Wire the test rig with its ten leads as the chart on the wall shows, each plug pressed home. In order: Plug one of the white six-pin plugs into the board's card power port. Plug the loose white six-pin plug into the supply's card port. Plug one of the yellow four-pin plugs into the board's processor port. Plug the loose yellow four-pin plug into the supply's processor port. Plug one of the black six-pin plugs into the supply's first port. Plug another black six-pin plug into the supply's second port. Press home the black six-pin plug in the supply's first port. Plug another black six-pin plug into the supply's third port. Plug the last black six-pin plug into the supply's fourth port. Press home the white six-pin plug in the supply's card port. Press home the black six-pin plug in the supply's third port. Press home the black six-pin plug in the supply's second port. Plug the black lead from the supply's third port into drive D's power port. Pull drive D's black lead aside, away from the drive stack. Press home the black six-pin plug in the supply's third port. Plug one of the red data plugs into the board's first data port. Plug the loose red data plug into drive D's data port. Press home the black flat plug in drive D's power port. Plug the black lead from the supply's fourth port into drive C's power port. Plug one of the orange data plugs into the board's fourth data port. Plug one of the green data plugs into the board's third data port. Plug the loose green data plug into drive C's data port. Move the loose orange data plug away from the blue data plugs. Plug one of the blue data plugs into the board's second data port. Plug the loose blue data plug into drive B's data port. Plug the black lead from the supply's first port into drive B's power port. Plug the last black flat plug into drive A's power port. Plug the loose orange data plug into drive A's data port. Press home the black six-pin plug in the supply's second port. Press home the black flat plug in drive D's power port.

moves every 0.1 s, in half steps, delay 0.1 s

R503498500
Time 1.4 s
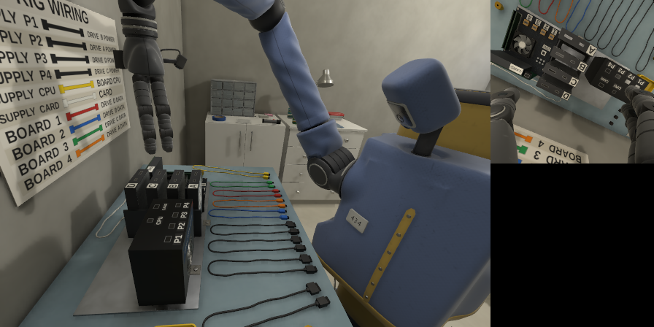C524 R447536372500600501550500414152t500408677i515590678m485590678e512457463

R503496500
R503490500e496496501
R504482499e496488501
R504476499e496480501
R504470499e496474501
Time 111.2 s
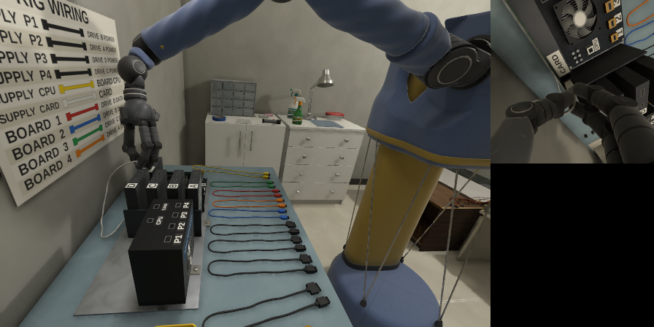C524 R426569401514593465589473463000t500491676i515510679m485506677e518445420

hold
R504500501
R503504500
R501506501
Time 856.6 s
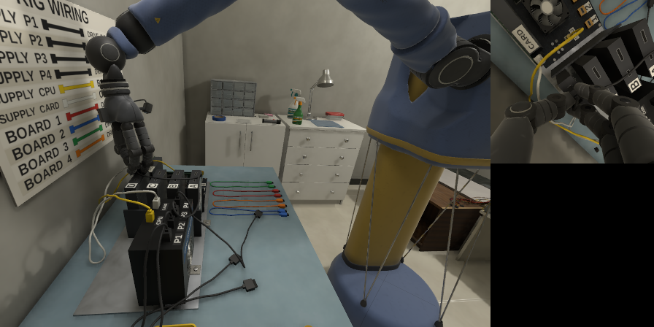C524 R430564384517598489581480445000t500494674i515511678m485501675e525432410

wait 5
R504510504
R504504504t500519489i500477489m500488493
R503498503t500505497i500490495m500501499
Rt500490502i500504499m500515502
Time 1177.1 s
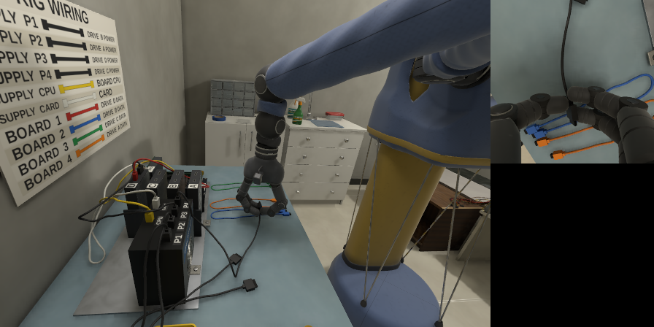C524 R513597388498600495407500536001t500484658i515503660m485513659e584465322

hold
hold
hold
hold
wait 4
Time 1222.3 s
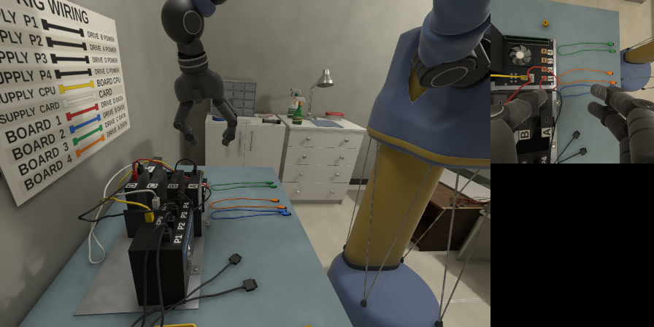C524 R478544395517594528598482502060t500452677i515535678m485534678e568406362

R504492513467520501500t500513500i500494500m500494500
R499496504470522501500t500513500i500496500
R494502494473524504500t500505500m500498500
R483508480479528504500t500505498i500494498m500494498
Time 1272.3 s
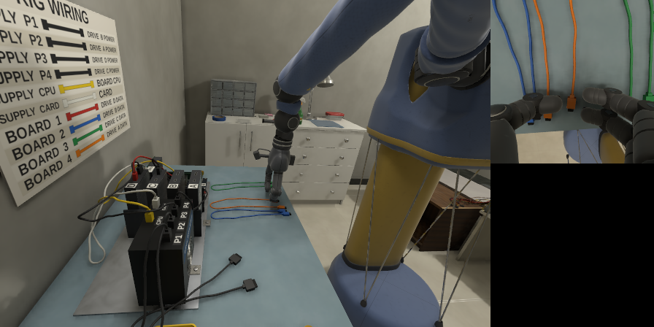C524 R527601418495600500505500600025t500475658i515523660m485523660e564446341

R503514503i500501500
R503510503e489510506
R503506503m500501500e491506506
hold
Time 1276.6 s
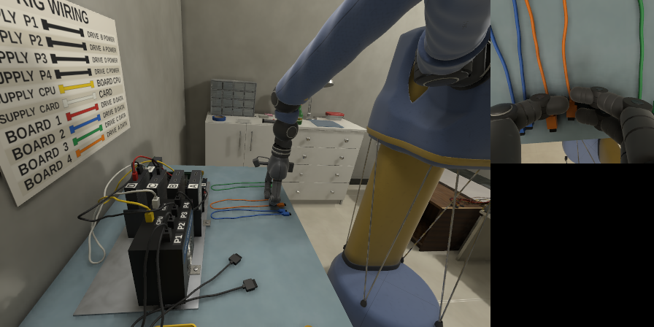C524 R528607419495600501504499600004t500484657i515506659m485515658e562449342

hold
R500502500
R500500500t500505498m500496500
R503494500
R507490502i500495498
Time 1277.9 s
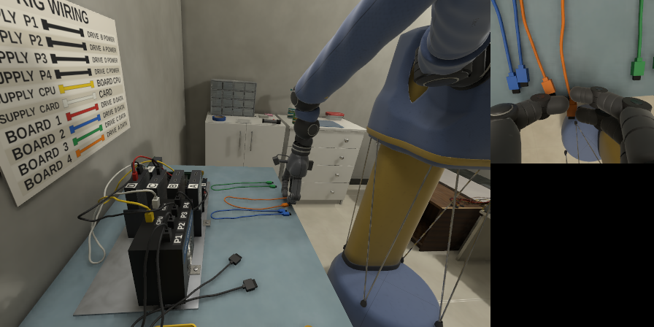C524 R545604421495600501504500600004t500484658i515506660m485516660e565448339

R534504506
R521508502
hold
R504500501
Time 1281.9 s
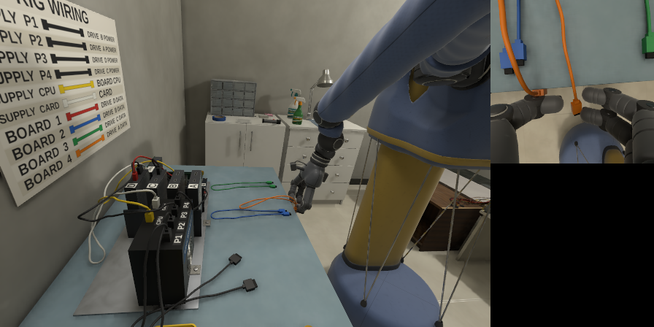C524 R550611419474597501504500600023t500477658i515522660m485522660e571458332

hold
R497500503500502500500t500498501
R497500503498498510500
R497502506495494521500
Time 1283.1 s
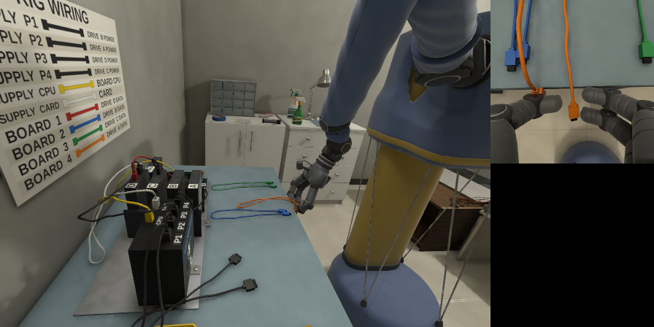C524 R550611420460591495498504600024t500475659i515522660m485522660e552448351

hold
R500498503
Rt500500499
hold
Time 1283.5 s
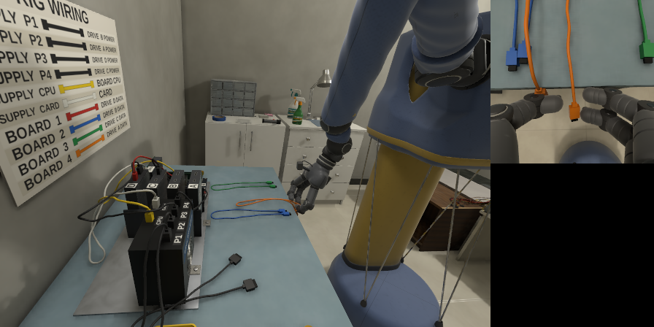C524 R550611420459591496498503600024t500476659i515523660m485522660e552447352

hold
hold
hold
hold
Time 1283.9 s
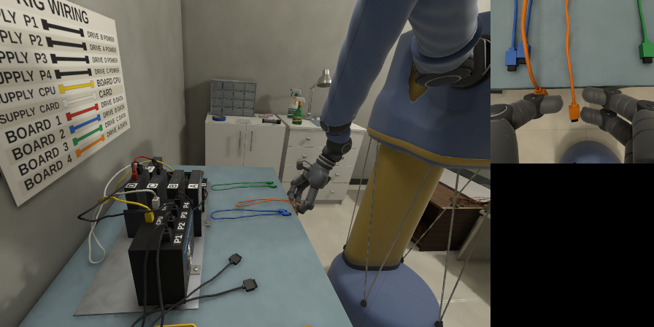C524 R550611420460591496498503600024t500476658i515522660m485522660e552447352

Rt500505500i500495500m500495500
hold
Rm500495500
Rt500503500i500495500m500495500
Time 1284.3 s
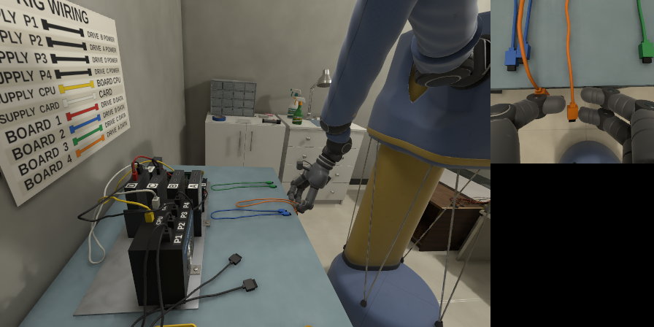C524 R550611420460591496498503600016t500480658i515520660m485518660e552447352

Rt500503500i500495500m500495500
Rt500503500i500495500m500495500
Rt500498500i500494500m500501500
hold
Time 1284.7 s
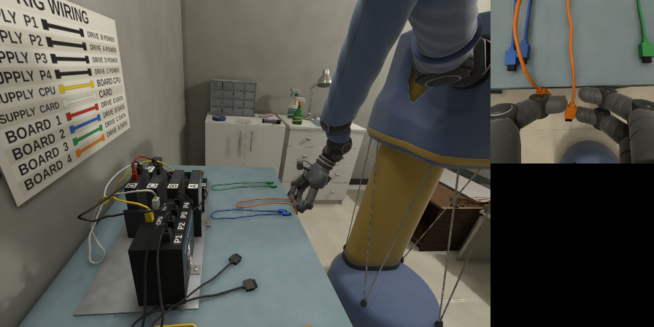C524 R550611420460591496498503600011t500482659i515517661m485514660e552448352

Ri500494500
Ri500494499
Ri500494499
Ri500493499
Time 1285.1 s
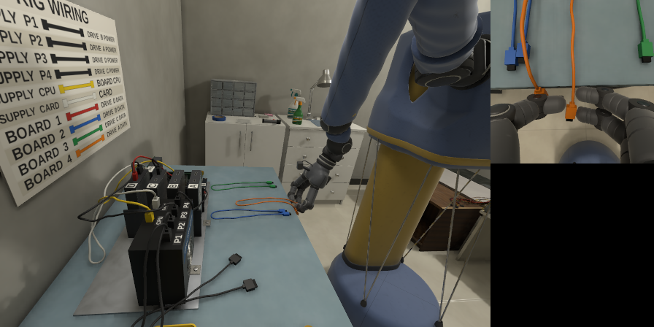C524 R550611420460591496498503600012t500480659i515513661m485516660e552448352

Rt500501500i500499499
Rt500505498i500497497m500497498
Rt500509496i500494496m500494497
Rt500510495i500491495m500492496
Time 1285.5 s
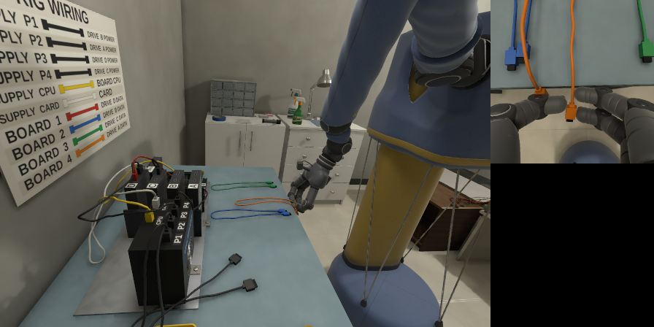C524 R550611420460591496498503600008t500482658i515512660m485515659e552448352

Rm500493497
Ri500493497m500493497
Rt500507497m500492497
Ri500494498
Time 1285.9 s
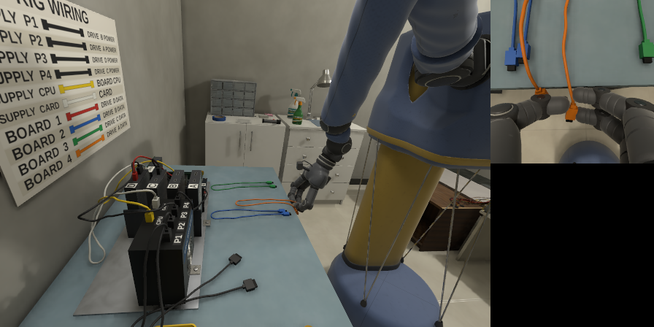C524 R550611420460591496498503600004t500485657i515509658m485514659e552448352

hold
hold
hold
hold
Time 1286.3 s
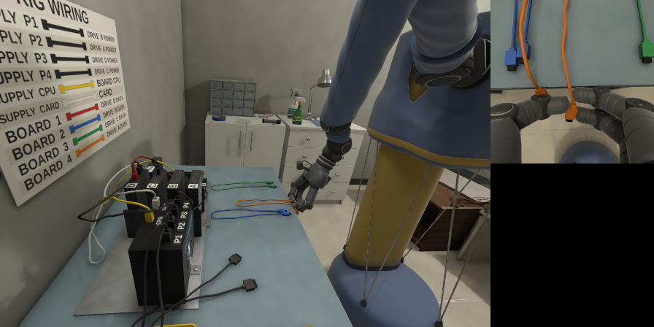C524 R550611420459591496498503600004t500485657i515508659m485514659e552447352

R496496501e475474541
R494494503500500500500e451450581
R496496504t500508496i500493497m500492497e442450601
R499498501e451460590
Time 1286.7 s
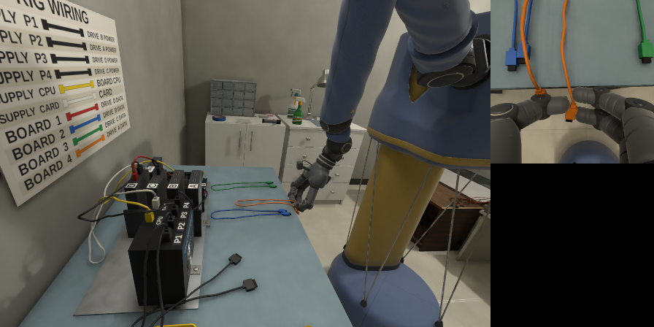C524 R550611420460591496498504600004t500485657i515508659m485514659e546442361

Re474478553
hold
hold
hold
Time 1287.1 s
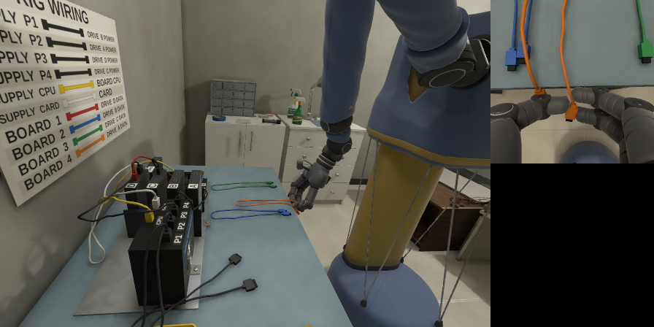C524 R550611420459591496498504600003t500485657i515508659m485514660e540437373

R499500501
hold
R499496501502500490500
R500492503503500475500
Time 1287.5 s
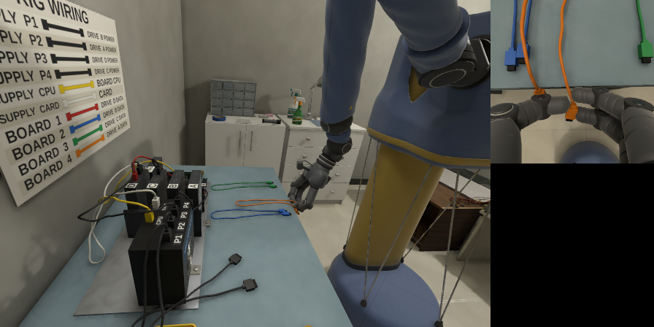C524 R550611420460592496498503600003t500485657i515507658m485514660e540437373

R500484503503498466500
R500476506503498463500
R497464506503500466500
R493452504503500469500e535434508
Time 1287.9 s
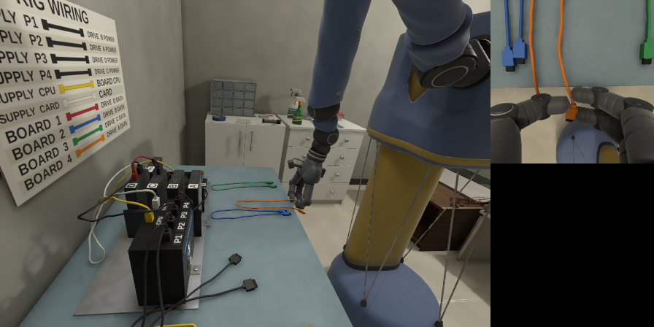C524 R550608421482598498498501600003t500485657i515507659m485514660e543425376

R484444501503498477500e538436505
R473440501
R475454500501500496500t500507497i500495498
R489478500t500506497i500496498m500493497
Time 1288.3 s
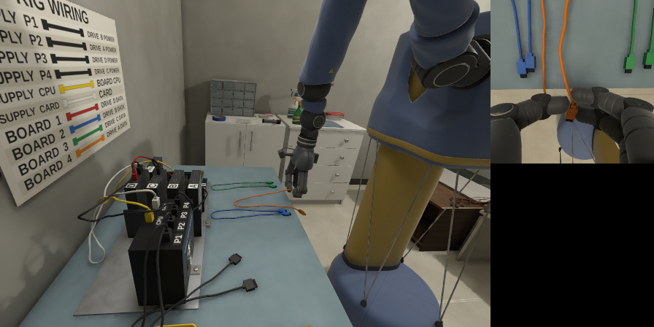C524 R546597421494600500497500600003t500485657i515507659m485514660e552411376

Rt500503499i500498499m500495498
hold
hold
R503496503
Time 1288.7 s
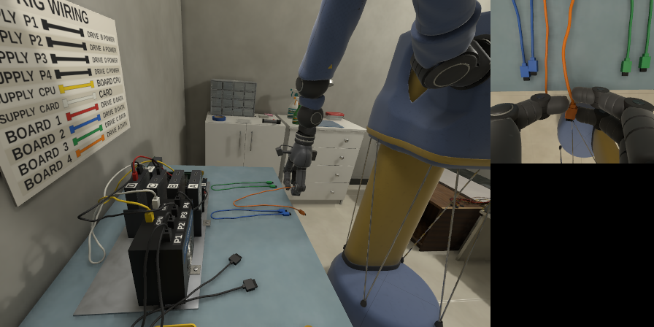C524 R545596421495600500498500600004t500484658i515508660m485514660e554409376

R497490497499500501500
R473466481498498510500
R448440464501496518500e561454471
R440428455501496521500e575448466
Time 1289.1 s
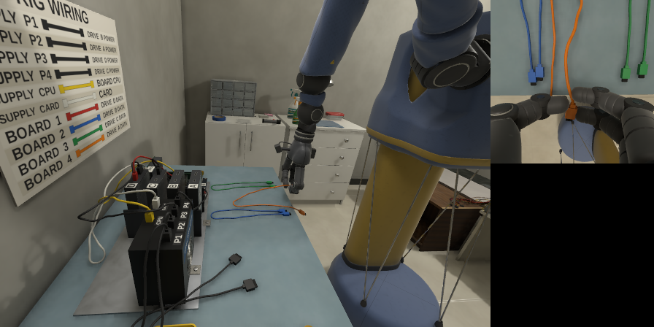C524 R541591418491600500497500600004t500484658i515508660m485514660e557406375

R440428453501496521500e574454467
R436432454501496524500e571464464
R434436453501496530500e568476458
R437444453501496533500t500505498e566492450
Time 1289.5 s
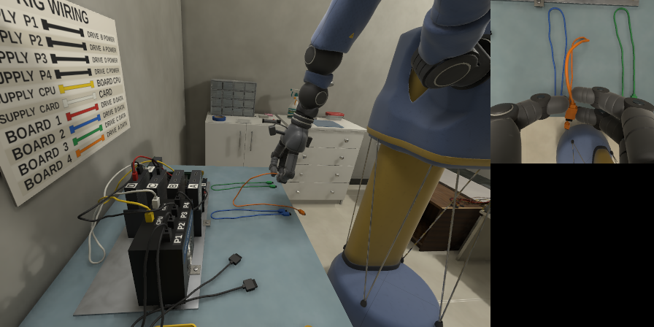C524 R526576407474597501494498600004t500484658i515508660m485514660e574395368

R441452454501496535500t500506497i500496498m500494498e562508440
R445462458501496538500t500507497i500495498m500493498e556526431
R450468460500496540500t500507496i500494497m500492497e550542423
R452476463500496540500t500508496m500491496e548560414
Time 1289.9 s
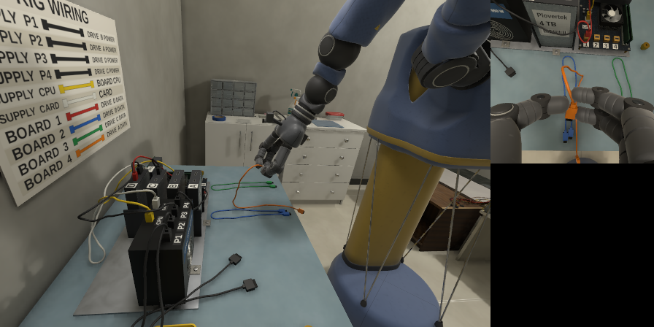C524 R513567397450587500492495600003t500485658i515507660m485514661e589395356

R455480466500498540500t500509495i500493496m500490495e549576407
R458484468501498538500e554594400
R459486470501496538500e554608400
R462488470501496538500e544610413
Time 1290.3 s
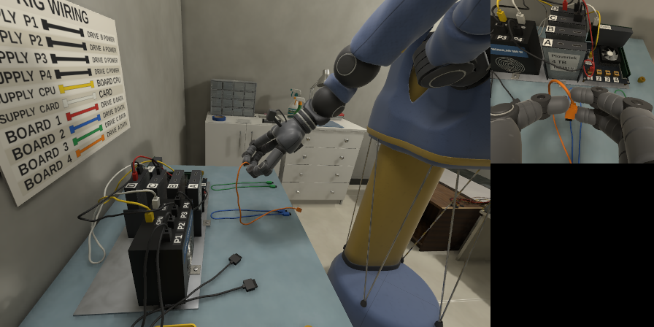C524 R502563389428570500491492599003t500485658i515506659m485514660e601408338

R465490473500498537500e546622416
R465490476501498535500e555640413
R465490476502498534500e562656417
R465490473500498534500e559666429
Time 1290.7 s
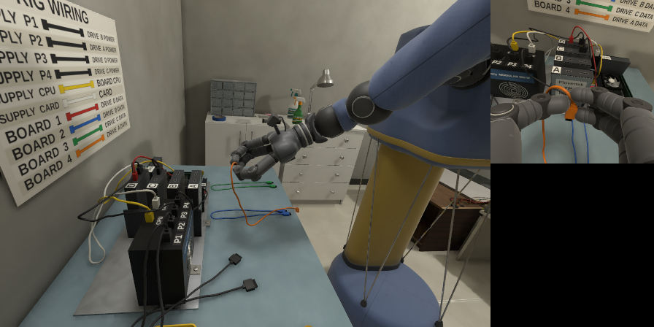C524 R493560382413550498491489599002t500485658i515506659m485514660e612430321

R465490476500496534500e550666440
R461490477501496535500e537668455
R448494484501498535500e516666470
R439498492500498531500e492648486
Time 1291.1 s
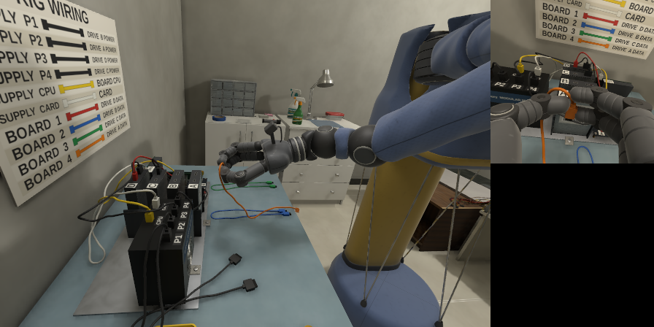C524 R484558376404528496492486599002t500485658i515506659m485514660e622461309

R441502508500498520500e470604498
R446504519500500511500e456564507
R450504526500500506500t500508496i500495497m500492496e448538512
R457504525t500507497i500496498m500493497
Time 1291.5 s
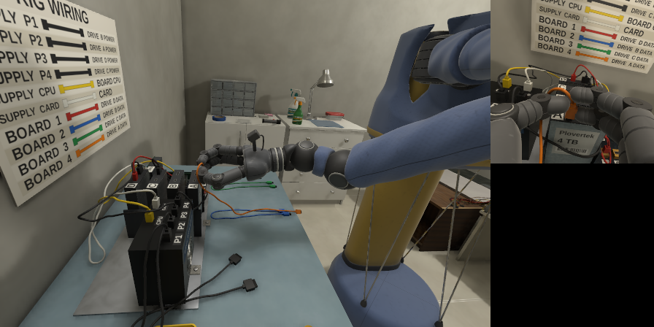C524 R471559377401517496493485599002t500485658i515506659m485514660e618482308

R476504518t500506497i500497498
Rt500504498i500498499m500495498
hold
hold
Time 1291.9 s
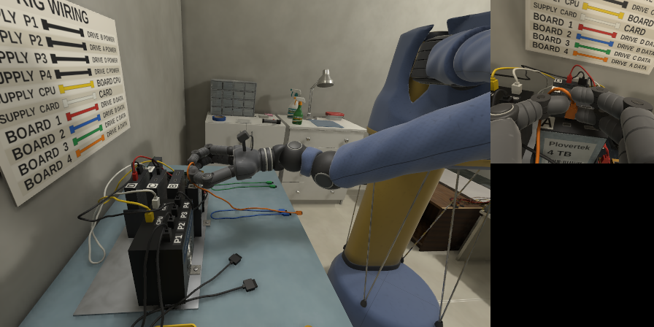C524 R466560379401516495493485599003t500485658i515507660m485514661e612486309

hold
hold
hold
R501496504
hold
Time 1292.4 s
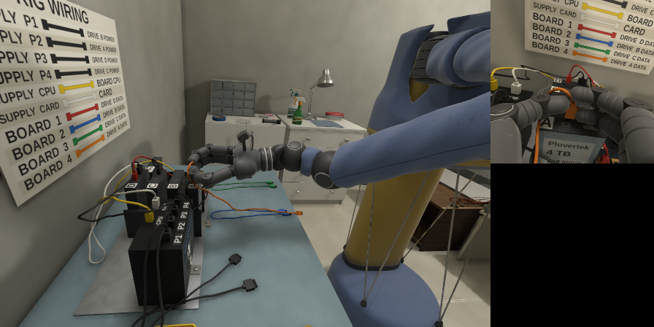C524 R466560380401516495493485599003t500484658i515507660m485514661e612486309

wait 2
R501502499503500500500
R503506497506502497500
R503504497
R503498500501500499500
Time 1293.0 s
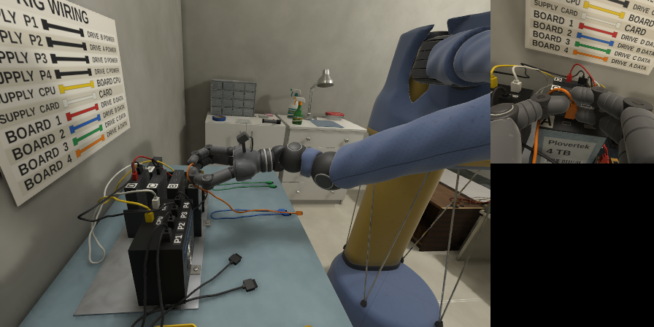C524 R466561379402517496493483598003t500484658i515507660m485514661e612486309

hold
hold
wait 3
R503496500
hold
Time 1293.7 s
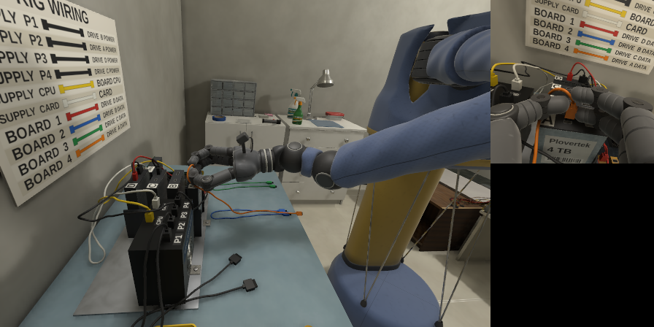C524 R466561379402518496493482598003t500484658i515507660m485514661e612485309

hold
R503496503
hold
R501498504
R501500504
R501502504
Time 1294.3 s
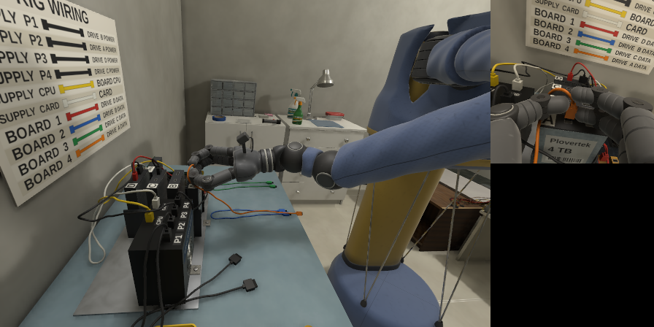C524 R467561379402518496493482598003t500484658i515507660m485514661e613485309

R501502501
R501502501
R503502503
R501502504
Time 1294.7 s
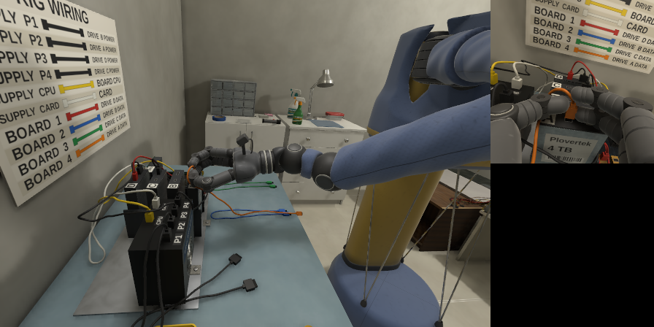C524 R466562379402518496493482598003t500485658i515507660m485514661e612487309

R501504504t500506497i500496498m500493497
R501504501t500507497
Rt500508496i500494497m500492496e493502501
Rt500509496m500491496
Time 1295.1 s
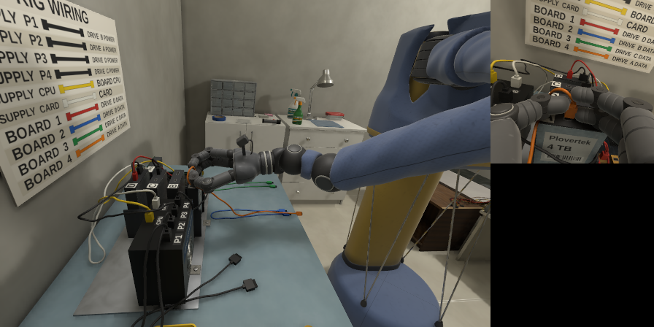C524 R466563379402518496493482598003t500485658i515507660m485514661e612487309

Rt500509495i500493496m500490495
Rt500510495i500493496
hold
hold
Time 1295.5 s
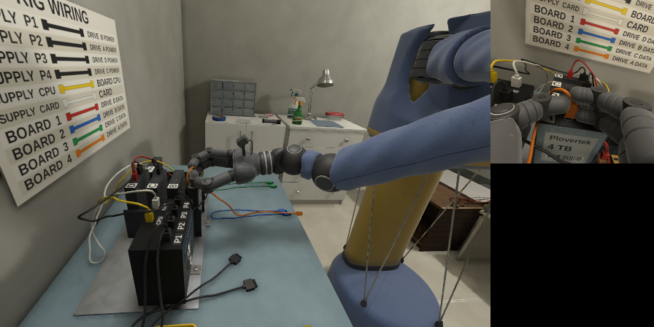C524 R466563379402518496493482598002t500486658i515506659m485514661e612487309

R501502501
R503504503
hold
R501504501
R501506501
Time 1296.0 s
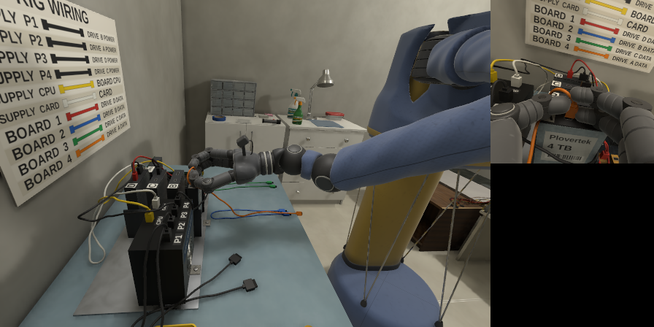C524 R467563379402518496493482598001t500486658i515506659m485514661e612487309

hold
R501504501
hold
hold
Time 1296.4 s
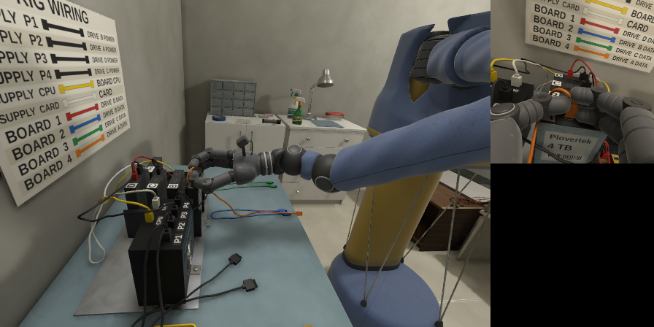C524 R467563379402518496493482598001t500486658i515506659m485514661e612487309

R500504500504500501500
R501504499507500502500
R500504500506500500500
R500506503
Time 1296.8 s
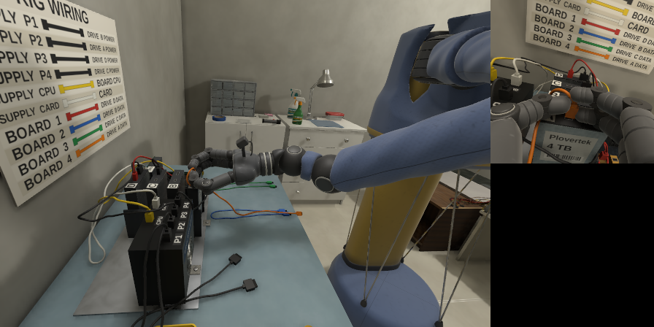C524 R466563379402518497493480598001t500486658i515506659m485514661e613488309

hold
R501506501
hold
hold
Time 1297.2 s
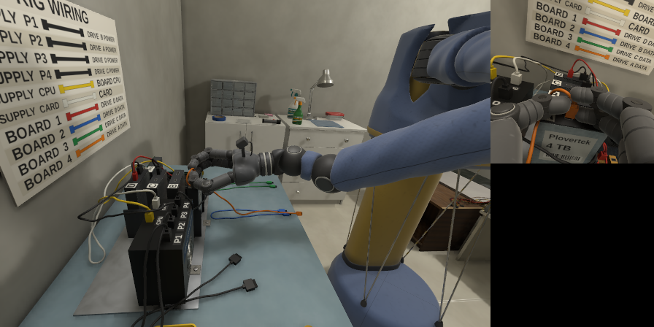C524 R466564379402518497493478597001t500486658i515506659m485514661e613488309

R501502501t500507496i500496497m500491496
R501500501t500499499i500505499m500499498
R501500501t500490501i500516501m500508499
Rt500487503i500518501m500511500
